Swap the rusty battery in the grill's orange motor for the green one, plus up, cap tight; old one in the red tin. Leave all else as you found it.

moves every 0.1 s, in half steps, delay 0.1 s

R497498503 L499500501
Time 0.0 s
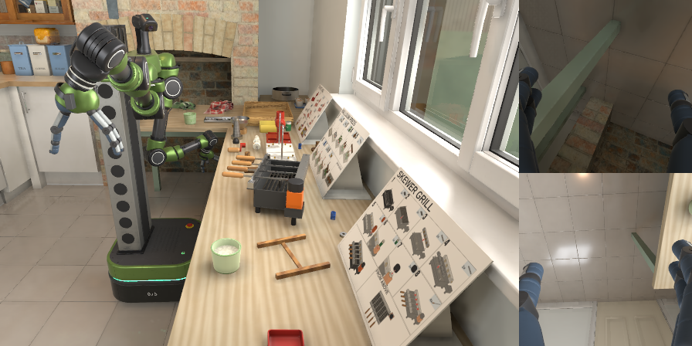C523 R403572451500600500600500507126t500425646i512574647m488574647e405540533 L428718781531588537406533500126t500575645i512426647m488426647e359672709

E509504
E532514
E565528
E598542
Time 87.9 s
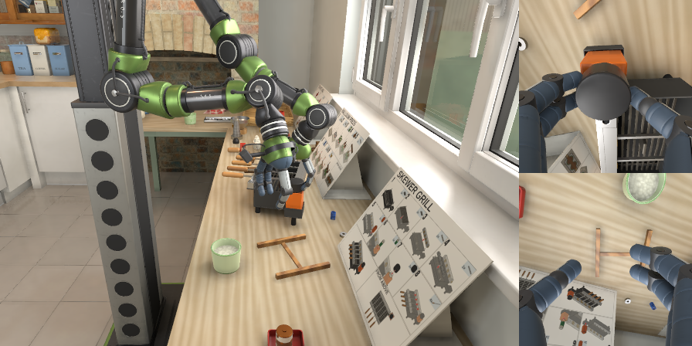C523 R513598444496600508452491587049t500466645i512533646m488532646e423542476 L533621515501600499414501552041t500529645i512470647m488471646e484524548

L494500503502644500500
L496500504502644500500
L496500504502644498500
L498500504502644498500
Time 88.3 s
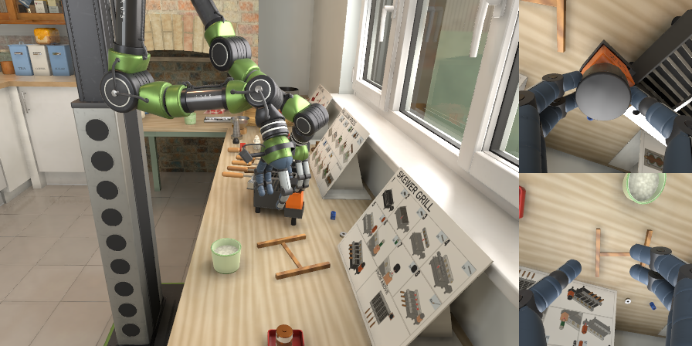C523 R513598444496600508452491587049t500466645i512533646m488532646e423542476 L533621515500600499477501597041t500529645i512470647m488471646e475529548

L496500504502636498500
L498500504500620498500
L498500504500598498500
L498500502500578498500
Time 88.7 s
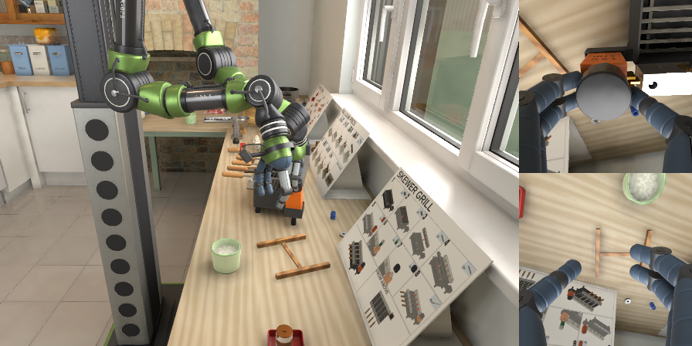C523 R513597444496600508452491587049t500466645i512533646m488532646e423542476 L533621516499600500547500588041t500529645i512470647m488471646e464536555

L498500502500562498500
L498500502500550498500
L498500502498544500500
L498500502498540500500
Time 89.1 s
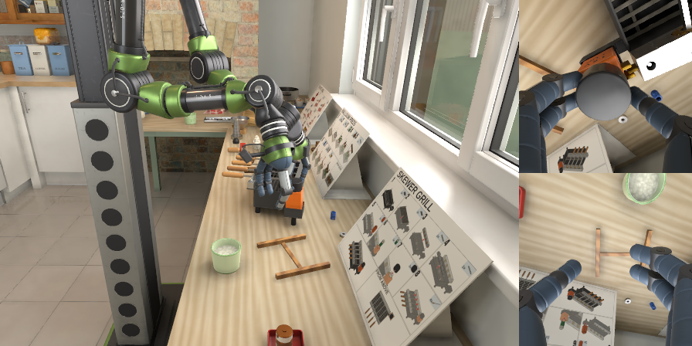C523 R513598443496600508452491587049t500466645i512533646m488532646e423542476 L533621516500600501574500567041t500529645i512470647m488471646e459538559

L496500502498540500500
L496500502498540500500
L496500502498540500500
L496500502500540500500
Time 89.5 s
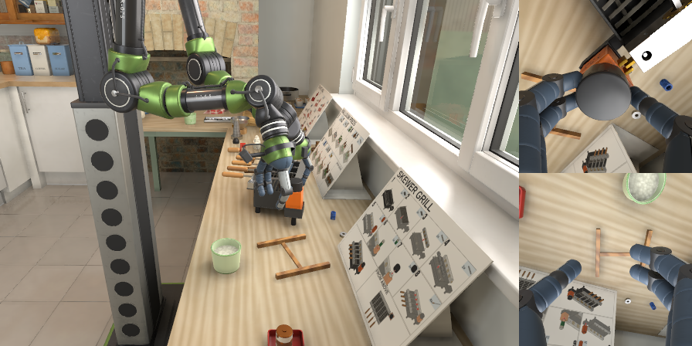C523 R513598443496600508452491587049t500466645i512533646m488532646e423542476 L533621516500600500585500552041t500529645i512470647m488471646e457539562

L496500502500536500500
L498498502500498500500
hold
hold
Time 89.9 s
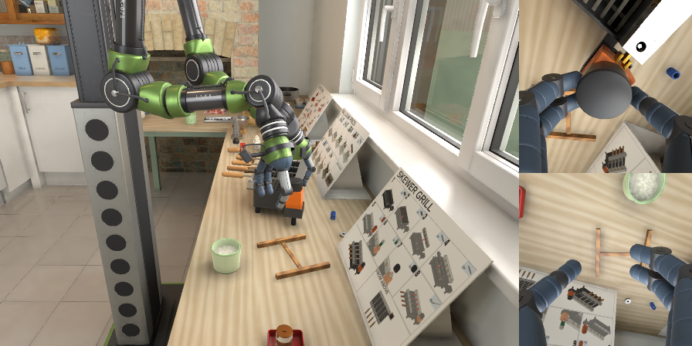C523 R513598443496600508452491587049t500466645i512533646m488532646e423542476 L533621515500600501591500541041t500529645i512469647m488472646e456540563

hold
hold
Lt500477493i500522494m500517495
L498494502t500489497i500510498m500508498
L496474502t500501500i500499500m500499500
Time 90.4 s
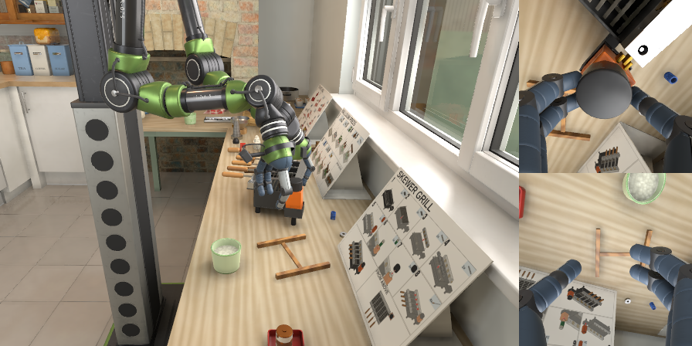C523 R513597444496600508452491587049t500466645i512533646m488532646e423542476 L533621515500600500590500544041t500529645i512469647m488472646e456540563

L490452503t500502500i500498500m500498500
L458434499t500502500i500497500m500497500
L418432498t500503500i500497500m500496500
L379446498498502500500t500508500i500492500m500490500
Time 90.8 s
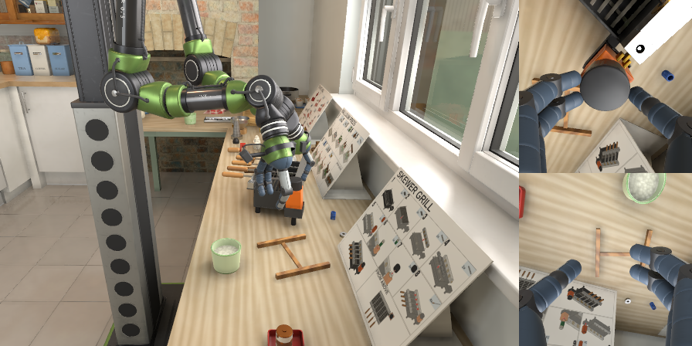C523 R513598444495600508452491587049t500466645i512533646m488532646e423542476 L532616515500600500590500544046t500532645i512467647m488470646e454541565

L365460498
L379476500t500506500
L407484501
L445492502
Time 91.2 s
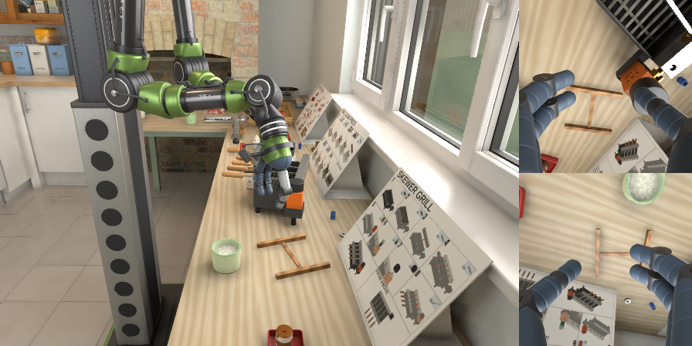C523 R513597444496600508452491587049t500466645i512533646m488532646e423542476 L512608515501600500590500543061t500539645i512460647m488461646e442543574

L472496501t500501501
hold
hold
hold
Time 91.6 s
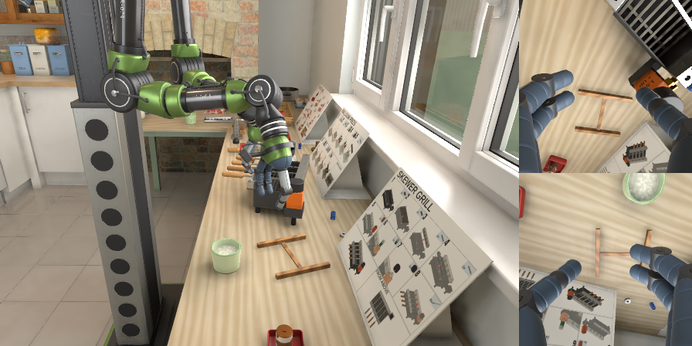C523 R513597444496600508452491587049t500466645i512533646m488532646e423542476 L506607515500600500590500543063t500541645i512460647m488460646e439544577

hold
hold
hold
hold
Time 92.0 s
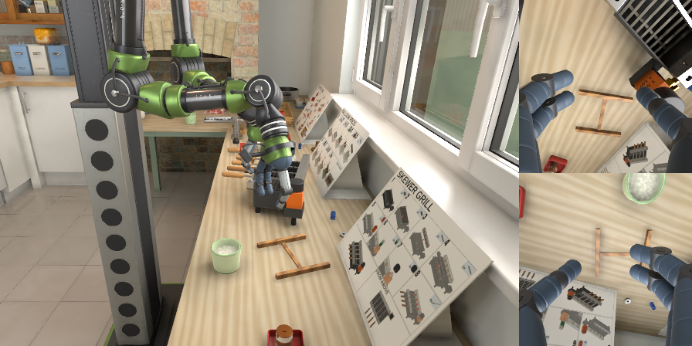C523 R513597444496600508452491587049t500466645i512533646m488532646e423542476 L506607515500600500590500543064t500541646i512460647m488460646e439544577

hold
hold
hold
hold
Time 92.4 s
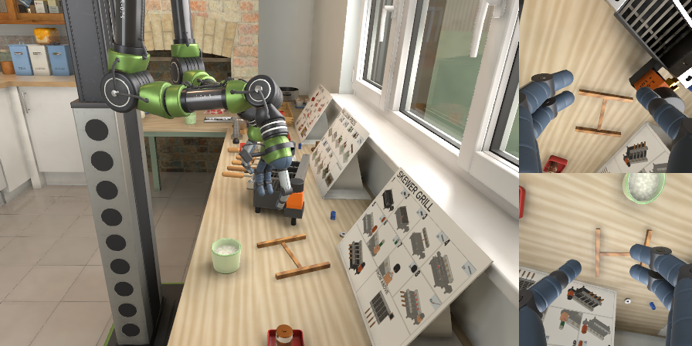C523 R513597444496600508452491587049t500466645i512533646m488532646e423542476 L506607515500600500590500543064t500541646i512460647m488460646e439544577

done
